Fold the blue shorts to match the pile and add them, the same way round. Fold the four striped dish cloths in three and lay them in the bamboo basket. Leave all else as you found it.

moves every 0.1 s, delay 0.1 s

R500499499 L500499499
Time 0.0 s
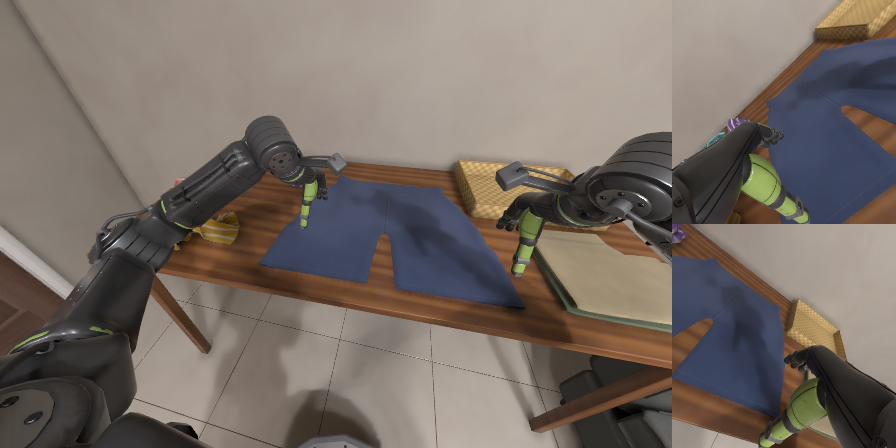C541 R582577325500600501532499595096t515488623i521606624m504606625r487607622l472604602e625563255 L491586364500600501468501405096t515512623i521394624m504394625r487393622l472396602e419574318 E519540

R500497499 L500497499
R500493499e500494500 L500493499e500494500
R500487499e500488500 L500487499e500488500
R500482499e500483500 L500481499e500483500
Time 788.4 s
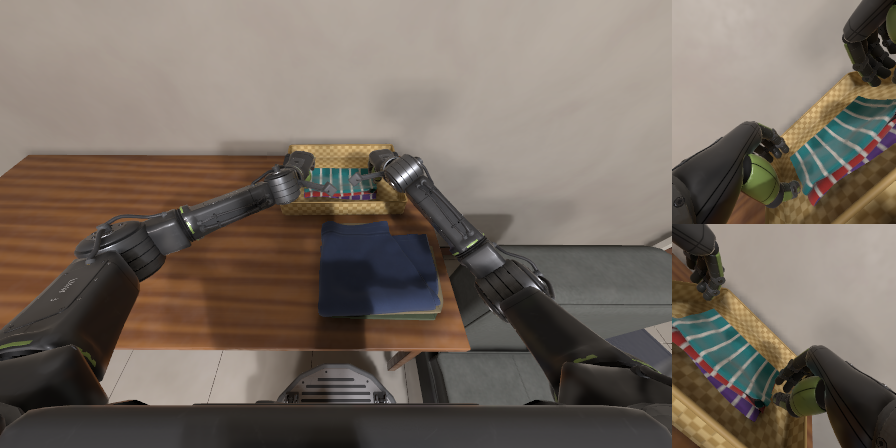C552 R533621390501594535484466593024t514529627i522569629m503566629r486567626l469568612e581602290 L483622391501588547484546413054t515487625i521418626m504418626r487420623l472415610e418585299 E500552

R509480489500498503500t501468495i499529494r502528496 L490482491498501497500t500519497m500480499r500479499l500486494e485490497
R510481488499498503500i499515496r501513496l503511494 L490483491498501497500t500508498i500493498r500488498l500492496
R510481488499498503500r501505498l501504498 L489483491498501497500
R510482489499498503500t500499500 L488483491498501498500
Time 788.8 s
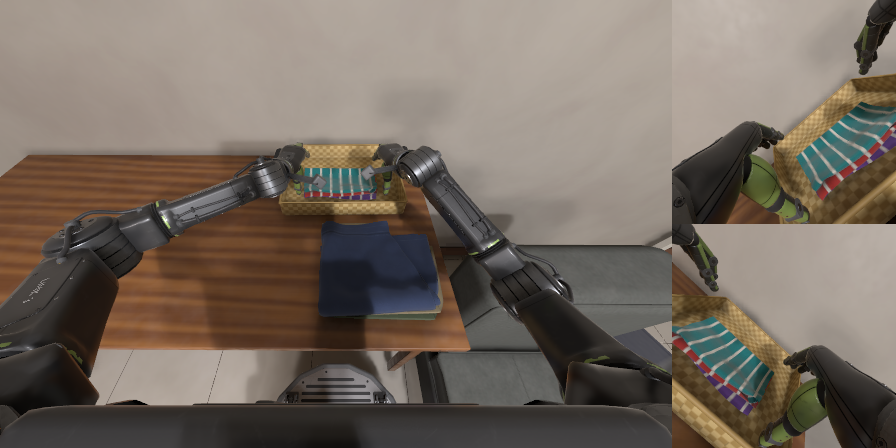C552 R537614386496594534482466592096t515488623i521603625m504606626r487605622l472603603e587601289 L479615387505590544485544412096t515512623i521396625m504394625r488394622l472396603e411580298 E500552

R511484489499498502500 L487483491498502499500i500497499
R511484489499498500500 L487484490497502500500
R512485489498498500500 L486485490496502501500
R512485489498498500500 L485485490496502501500
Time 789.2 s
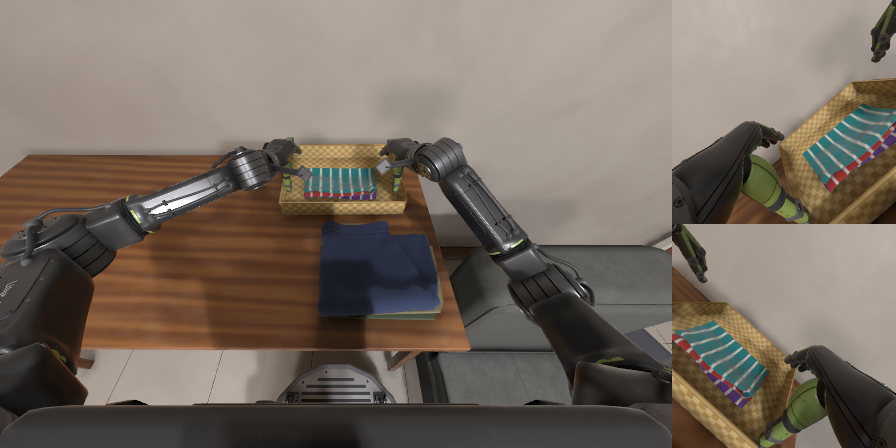C552 R542607381493594532480467592096t515488623i521606624m504606626r488606621l472604602e593599287 L473608383507591541483541410096t515512623i521396625m504394625r488393621l472396602e405576295 E500552

R512486489498497500500 L484485490496502500500
R513486489498497499500 L483485490497502500500
R514487489498498499500 L482486491497502501500
R514488489498498500500e515490496 L482486491497502501500e486484491
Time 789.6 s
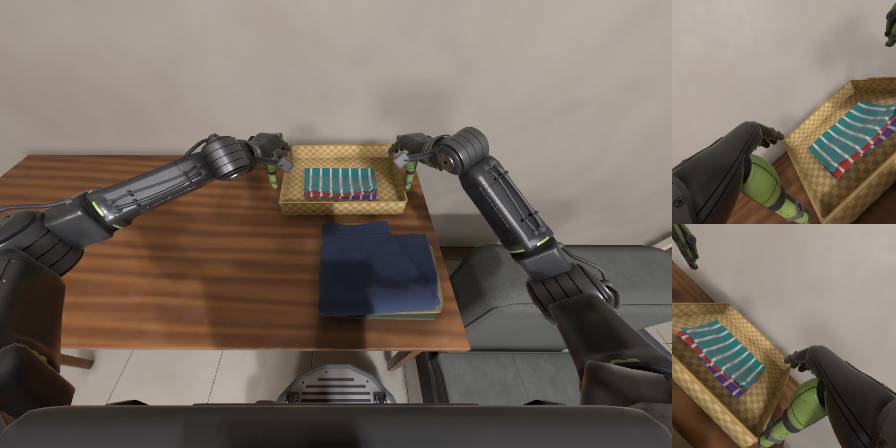C552 R547601377493595529477470592096t515488623i521606624m504606626r488607621l472604602e599596286 L466603379508593536480537409096t515512623i521396625m504394625r488393621l472396602e398570292 E500552

R514489489498498500500 L481487490496502501500
R513490490499498500500 L482488490497502501500
R510493492499499500500 L486491493498502500500
R506495495499499500500 L491494495
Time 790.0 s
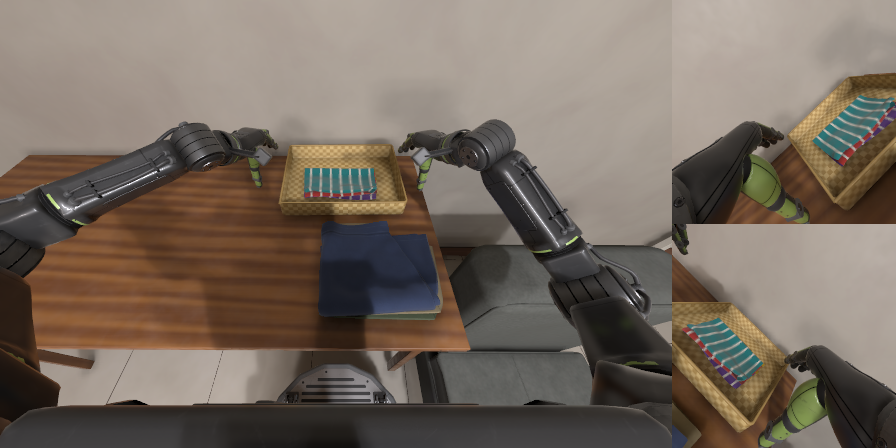C552 R553598373492596527474472592096t515488623i521606624m504606626r488607621l472604602e605593283 L458598375507595531477532408096t515512623i521396625m504394625r488393621l472396602e392565287 E500552

L496497498499501500500
R501499499
hold
R501499499
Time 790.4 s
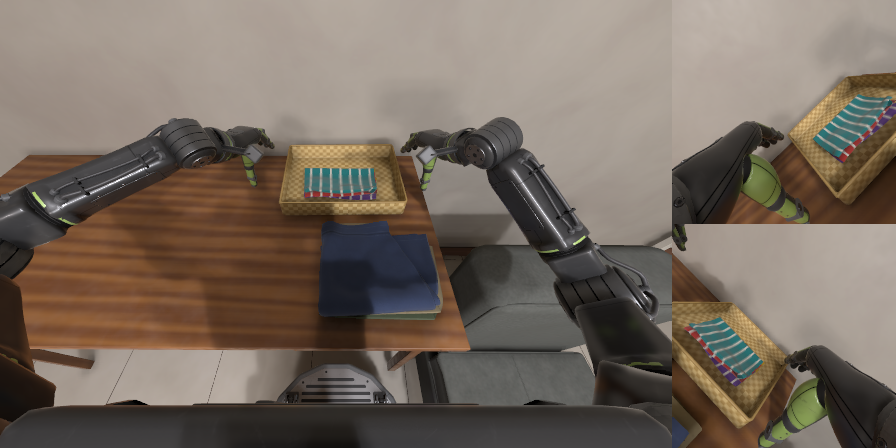C552 R554597372492596526473473592096t515488623i521606624m504606626r488607621l472604602e606592283 L456597375508595530476531408096t515512623i521396625m504394625r488393621l472396602e390563286 E500552

hold
hold
hold
hold
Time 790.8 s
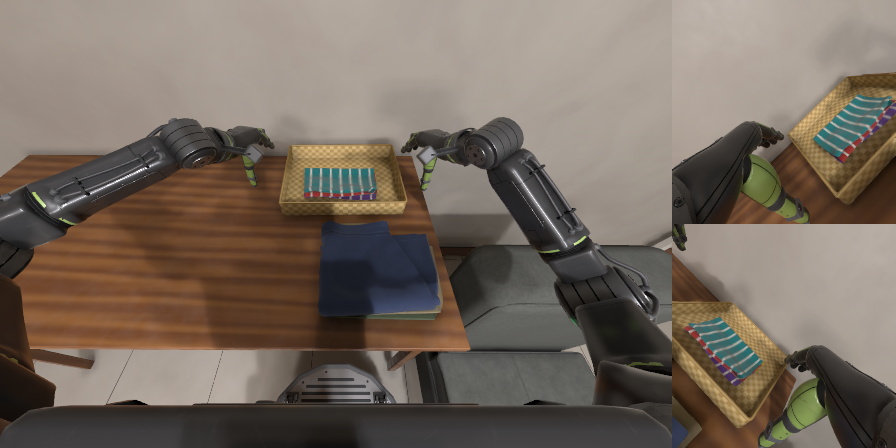C552 R554597372492596526473473592096t515488623i521606624m504606626r488607621l472604602e606592283 L456597375508595530476531408096t515512623i521396625m504394625r488393621l472396602e390563286 E500552

hold
hold
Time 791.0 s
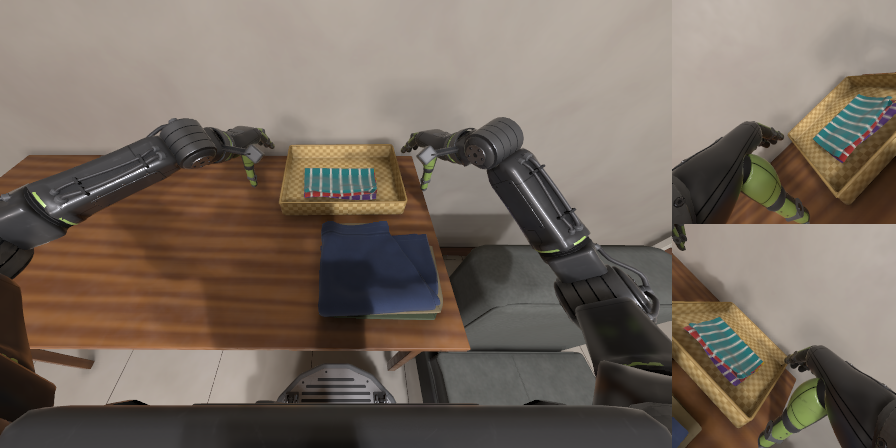C552 R554597372492596526473473592096t515488623i521606624m504606626r488607621l472604602e606592283 L456597375508595530476531408096t515512623i521396625m504394625r488393621l472396602e390563286 E500552

hold
hold
hold
hold
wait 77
done
